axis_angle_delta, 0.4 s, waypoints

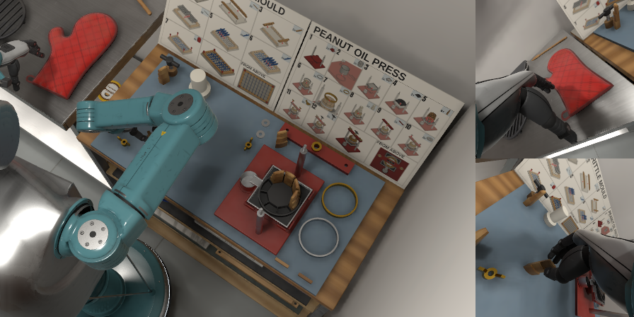R 395 -106 90, -9 -25 -97, 91 -41 2, 19, tips 15 30 124, 24 64 125, 7 64 126. L 415 281 122, 0 0 -100, -100 0 0, 96, tips 15 12 123, 21 -106 124, 4 -106 125. Base. Camera -57 -578 1387, 34 16 -92, 42 -91 -1

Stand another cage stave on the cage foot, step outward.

right position: 0.0 0.0 0.0; gripper: 0.5; thumb: 0.0 0.8 0.0; index: 0.0 -0.5 0.0; middle: 0.0 -0.9 -0.1
left thumb: 0.0 0.0 0.0; middle: 0.0 0.0 0.0
base: 0.0 0.0 0.0
